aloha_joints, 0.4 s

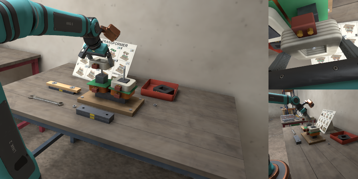R joints -15 -17 116 -4 47 8, 591 131 217, 56 10 -82, -16 99 1, 104. Camera -224 -523 520, 81 44 -39, 51 -86 8
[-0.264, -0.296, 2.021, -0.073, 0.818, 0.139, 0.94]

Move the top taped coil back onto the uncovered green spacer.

[-0.262, -0.292, 2.086, -0.077, 0.748, 0.144, 0.85]
